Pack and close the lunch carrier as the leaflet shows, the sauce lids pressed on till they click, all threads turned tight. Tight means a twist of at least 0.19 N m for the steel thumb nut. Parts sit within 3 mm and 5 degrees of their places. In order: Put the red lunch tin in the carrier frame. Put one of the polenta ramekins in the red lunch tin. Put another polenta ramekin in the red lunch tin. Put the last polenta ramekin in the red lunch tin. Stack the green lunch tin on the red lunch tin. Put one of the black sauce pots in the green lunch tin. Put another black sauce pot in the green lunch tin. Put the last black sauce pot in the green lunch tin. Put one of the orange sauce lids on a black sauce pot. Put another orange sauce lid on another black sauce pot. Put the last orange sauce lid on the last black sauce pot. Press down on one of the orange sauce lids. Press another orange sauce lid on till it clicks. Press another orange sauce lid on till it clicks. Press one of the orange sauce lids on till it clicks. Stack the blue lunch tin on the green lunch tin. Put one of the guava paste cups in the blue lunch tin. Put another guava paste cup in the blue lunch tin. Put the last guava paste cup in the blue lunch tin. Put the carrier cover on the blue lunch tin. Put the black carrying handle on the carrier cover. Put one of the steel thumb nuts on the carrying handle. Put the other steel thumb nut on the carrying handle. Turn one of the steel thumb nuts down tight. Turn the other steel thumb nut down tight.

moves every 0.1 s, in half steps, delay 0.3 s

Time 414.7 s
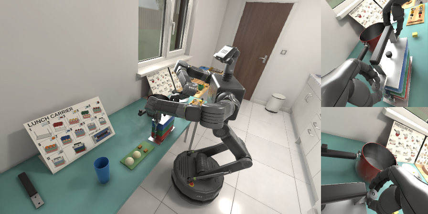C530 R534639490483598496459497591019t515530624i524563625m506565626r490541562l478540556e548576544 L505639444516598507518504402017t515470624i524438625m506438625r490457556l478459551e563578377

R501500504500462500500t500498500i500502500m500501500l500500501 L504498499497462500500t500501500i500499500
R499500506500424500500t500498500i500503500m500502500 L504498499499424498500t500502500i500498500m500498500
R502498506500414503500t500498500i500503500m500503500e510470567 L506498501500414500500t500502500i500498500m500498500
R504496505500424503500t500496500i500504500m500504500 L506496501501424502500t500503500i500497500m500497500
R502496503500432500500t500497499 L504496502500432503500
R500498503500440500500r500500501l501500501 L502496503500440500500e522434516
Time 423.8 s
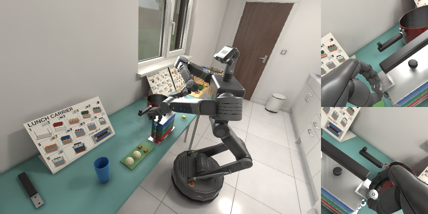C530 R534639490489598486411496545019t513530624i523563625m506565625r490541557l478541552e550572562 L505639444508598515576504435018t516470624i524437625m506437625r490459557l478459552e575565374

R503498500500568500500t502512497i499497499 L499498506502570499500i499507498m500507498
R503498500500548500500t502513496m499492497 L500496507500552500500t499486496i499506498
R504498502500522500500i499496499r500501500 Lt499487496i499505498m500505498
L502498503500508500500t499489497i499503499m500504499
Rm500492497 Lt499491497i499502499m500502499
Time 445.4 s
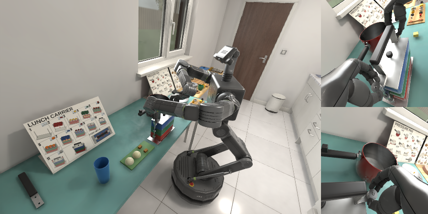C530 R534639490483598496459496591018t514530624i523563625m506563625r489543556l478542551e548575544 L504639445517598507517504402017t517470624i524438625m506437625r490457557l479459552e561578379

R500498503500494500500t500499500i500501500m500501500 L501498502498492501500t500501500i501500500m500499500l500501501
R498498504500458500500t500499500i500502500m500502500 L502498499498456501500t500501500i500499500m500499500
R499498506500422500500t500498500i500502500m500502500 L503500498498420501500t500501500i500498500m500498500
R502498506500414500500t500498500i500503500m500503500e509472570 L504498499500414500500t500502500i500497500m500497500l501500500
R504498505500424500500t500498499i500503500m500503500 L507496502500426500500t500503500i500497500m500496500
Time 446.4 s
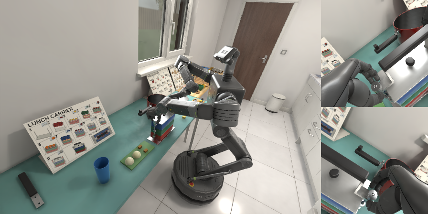C530 R533639491490599486408497539027t514525624i523567625m506568625r489543556l478542551e551570564 L504639445507598516580504440027t517474625i524433625m506432625r490457557l479459552e575565375

R501498502500476500500t501500500r500498504l500500502 L503496500498476501500r500500504l500500503
R502498503500476500500r500500502 L503498500500476500500r500500502e495422574
R502498503500476500500r500500502 L504496502499476498500r500500502l501500502e496442562
R501498502500476500500r500500502l501500502 L504498502499476498500
R500498500500478500500 L504498502500476500500r500500502l500500502
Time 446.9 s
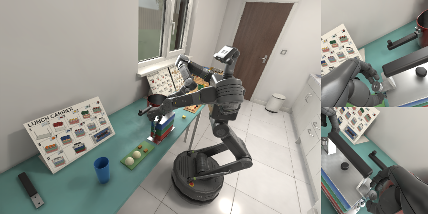C530 R533639491494598484401496517029t514525624i523569625m506569625r490540561l478540555e552571570 L504639445503598517591504460029t516475625i524431625m506431625r490459563l478461557e574550385

R502498499500470500500r500500502 L503498500501468502500r500501501
R500498500498456501500r500500502l500500502 L503498500500456500500r500501501l500500501
R501498502498462501500 L501496502500462500500
R502498506 L501496504500480500500
R502498503499496498500r500500501l500499501
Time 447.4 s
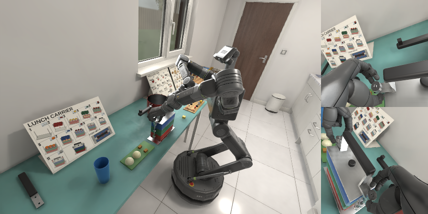C530 R533639490498599483401496489029t515525624i523569625m506569625r490540564l479540557e554573580 L504639445499598518599504486029t515476625i524431625m506431625r490460566l478461560e574549386

hold
R503498500500500500500
Rt500499500l501500500 Lt500498500i499500500m500501500
Rt500503500i500496500m501496500 L502496503t500494500i499504500m500505500
R503498500 L501496504
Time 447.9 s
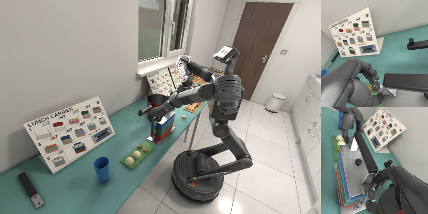C530 R533639491501598482403497476029t515525624i523569625m506569625r490540566l478539559e555574583 L504639445497598518600503500029t515476625i524431625m506431625r490460566l479461560e573550385

R503498498500502500500m500496500 Li500504500m500504500
Rt500503500i500497500m500497500 L501498502500502500500t500496499i500501500m500502499
R501498502500508500500t500504500i500499500r500500499 L501498502500510500500t501487496i500504499m500505498r500499498l500499498
R502498503500520500500t502517495i499493498m500493497r500500497l500500498 L501498502500518500500t502480494i499507498m500508497r500500497l501500497
R502498503498526501500t503530488i498486495m499487493 L500498503500524500500t501483494
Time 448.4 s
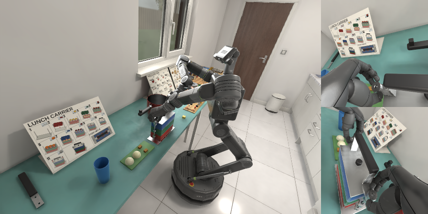C530 R534639490501598483403497476024t515526624i523566625m507565625r490540566l479539559e555574582 L504639445497598518600503499021t515471625i523435625m506436625r490460566l479461560e573550386

R501498502498528501500t503526490i499489496m499488494r500500497l501500497 L500498503500528500500t501482494i499507498m499509497r500500497l501499497
R501496502500528500500t503526490i499490496m499487494r500500497 L500498503500528500500t500484495m499508497r500500497l501500497e500470527
R500496503500528500500t503528489i498489496m499486494r500500497l501501498 L502498503500528500500t500485495i499506498m500507497e497464537
R500496503500528500500t503528488i498489496r500500497l500500498 L500498503500528503500t500486496m500506498r500500497l500500498e497484517
R501496502500530500500t503527490i498489497m500485494r500500497l500500498 L497498502500528503500t500488496i499505498m500505498l500500498
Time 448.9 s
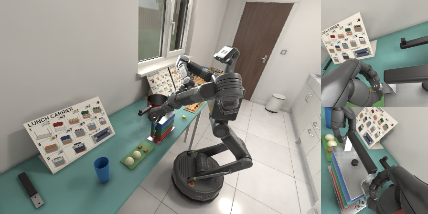C530 R534639490497598482400496496016t515531623i523561624m506563624r490540563l479539557e553573576 L504639445501598518598503480017t516468624i523436625m506437625r490460562l479460556e574546389

R501496502501536502500t502524491i499490497m501486495l500500498 L498498504500536500500i500504499r500499497
R503498500501542502500t501521493m501487495r500501497l500501498 L500498503500544500500l500499498
R502498499500546500500t500517495i499493498m500490497l500501498e492492446 L503498500500548500500t500487496
R503498500499548498500t501512497i499496499m499492497l500501498 L502498503500550500500t499485496i499506499m500506498r499499498
R504498502499556498500t502508498i499499500m499494498r500501498 L501498504500558500500l500499499
